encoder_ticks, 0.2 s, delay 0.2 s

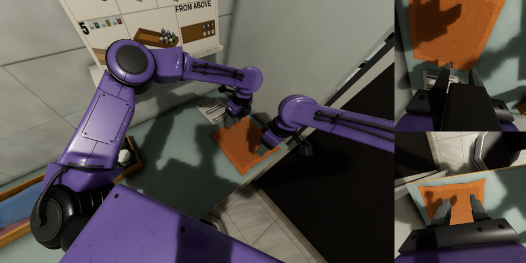R joints 122 36 59 110 -43 -86 31, 454 -118 922, -1 0 -100, -85 53 1, 46. L joints 119 9 55 78 -29 -84 -44, 542 26 922, -1 0 -100, -85 52 1, 45. Torso joints 684. Base. Head 22 54. Camera 118 28 1390, 54 22 -81, 38 -93 0
3441,2456,2722,3301,1562,1065,2395,46,3404,2150,2668,2934,1721,1092,1544,45,684,0,0,2048,2299,2662

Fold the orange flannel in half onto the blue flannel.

3358,2411,2699,3204,1500,1126,2379,46,3277,2078,2669,2739,1689,1088,1422,45,684,0,0,2048,2299,2662
